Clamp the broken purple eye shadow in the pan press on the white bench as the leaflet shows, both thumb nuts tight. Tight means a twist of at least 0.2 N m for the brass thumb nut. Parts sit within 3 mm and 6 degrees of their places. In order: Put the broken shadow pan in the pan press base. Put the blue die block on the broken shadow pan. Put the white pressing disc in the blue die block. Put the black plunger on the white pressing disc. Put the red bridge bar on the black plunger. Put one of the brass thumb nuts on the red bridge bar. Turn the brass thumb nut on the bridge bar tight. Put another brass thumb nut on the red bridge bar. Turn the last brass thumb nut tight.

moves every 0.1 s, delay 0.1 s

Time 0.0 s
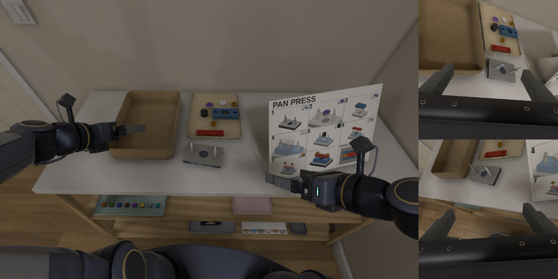C551 R546609312450564559587538531110e568543205 L441613352545560566588456479110e427534250 E507551

hold
B501500496
B503499484
B505498468
B508498453
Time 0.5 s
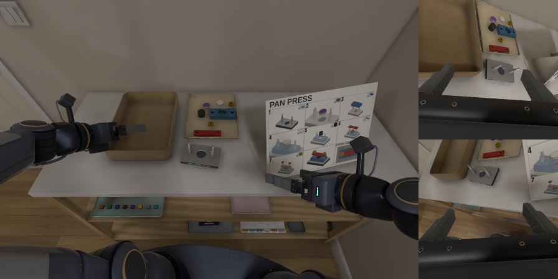C551 R546609312451564559587538531110e569543206 L441613352546560566588456479110e427534249 E507551

R501500500 L501500500 B510497441
B512497432
B512496427
B512496425
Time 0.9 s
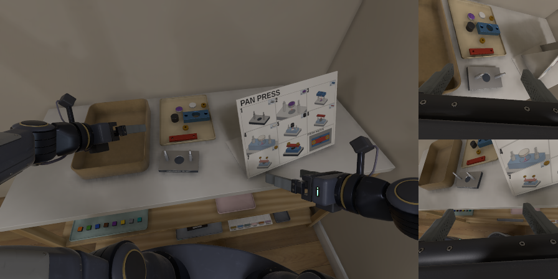C551 R546609312450564559587538531110e569543207 L441613352546560566588456479110e427534247 E507551

B512496430
B511497435
B509498446
B507498459
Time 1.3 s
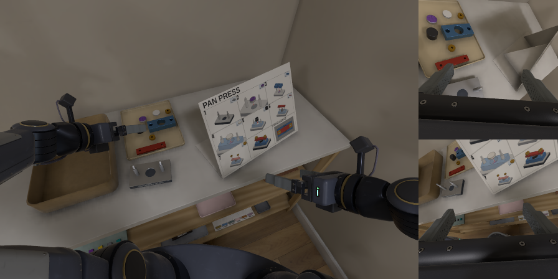C551 R546609312450564559587538531110e569543206 L441614351545560566588456479110e427534247 E507551

B505499474
hold
hold
hold
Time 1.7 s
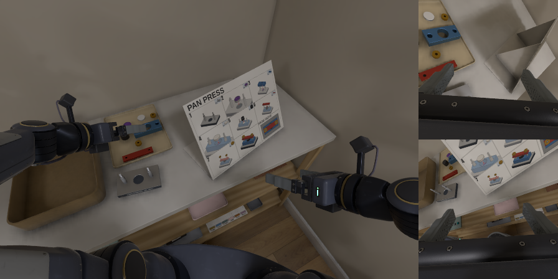C551 R546609312450564559587538531110e568543205 L441614352545560566588456479110e427534249 E507551

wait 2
E504500
E524500
E555500
E586500
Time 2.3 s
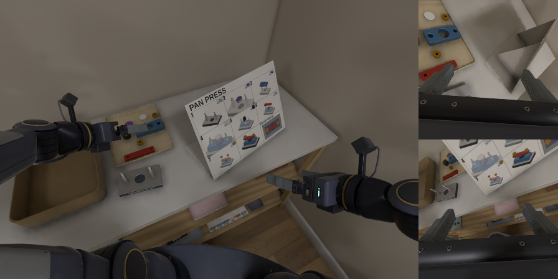C551 R547609311452564560587538530110e568543204 L443613353547560565587456477110e428534251 E508551

E603500
E599500
E574500
hold
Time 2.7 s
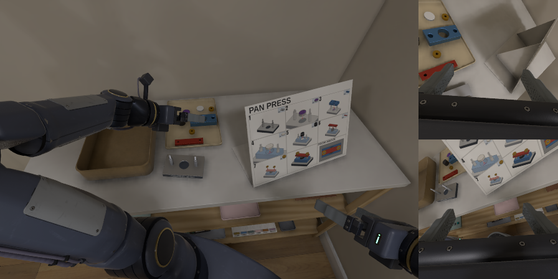C551 R573609288477564573592538496110e553543181 L491613365567560544573456447110e440534276 E530551

hold
hold
hold
hold
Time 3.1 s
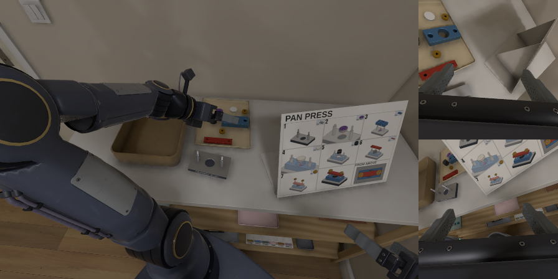C551 R581609277488564576591538482110e545543174 L511613365573560533564456437110e447534284 E538551

hold
L500501503500500501460
L500510518501500504460
L500520535501501508460
L501528545501501511500
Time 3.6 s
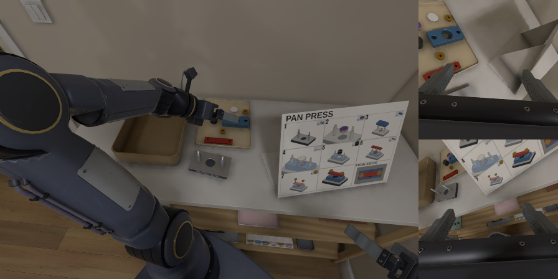C551 R581609277488564576591538482110e545543174 L511616370571562533566459436110e448534288 E538551

L500531548502501512500
L500533548502501512460
L500534547502501512464
L500534547502501513500
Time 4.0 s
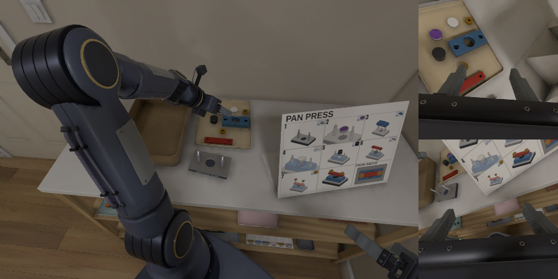C551 R581609277488564576591538482110e545543174 L511630390560573533570472434064e456537309 E538551

L499534546502501513500
L499535547502501512500
L500535546501502512500
L499533545501502512500
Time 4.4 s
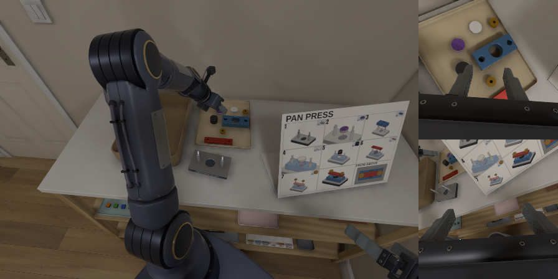C551 R581609277488564576591538482110e545543174 L511644409547582533572485432049e466546329 E538551

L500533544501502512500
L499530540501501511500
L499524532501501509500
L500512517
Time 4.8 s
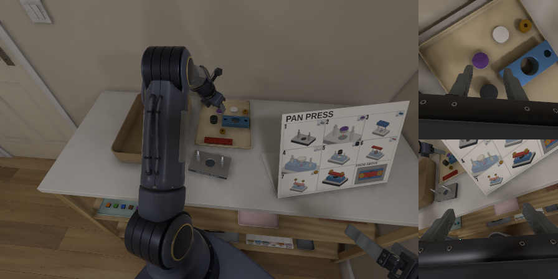C551 R581609277488564576591538482110e545543173 L511658426534588532572497430049e479559343 E538551

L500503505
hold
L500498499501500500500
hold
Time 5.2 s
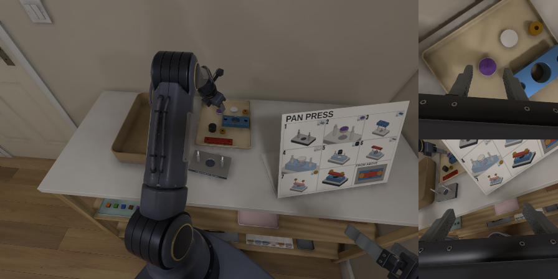C551 R580609277488564576591538482110e545543173 L511660430532589532571499430049e482563347 E538551

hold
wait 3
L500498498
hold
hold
